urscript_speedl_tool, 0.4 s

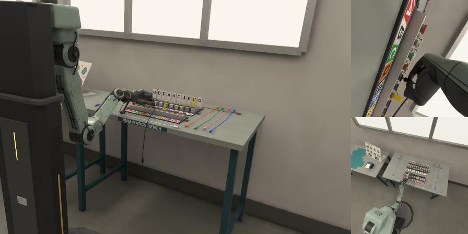R -98 467 1711, 97 23 3, -2 -6 100, 0, tips 22 42 128, 25 66 131, 8 54 76, -13 51 68. Base. Camera 1400, 2 31 95, 100 -7 0

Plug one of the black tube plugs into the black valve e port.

speedl(in_tool([0.007, 0.002, 0.001, 0.00, 0.00, 0.00]), a=5)
rq_move(255)
set_thumb([0.002, 0.018, -0.015])
set_index([0.003, -0.017, -0.015])
set_middle([0.000, 0.000, 0.000])
set_ring([0.000, 0.000, 0.000])
set_base([0.000, 0.000, 0.000])
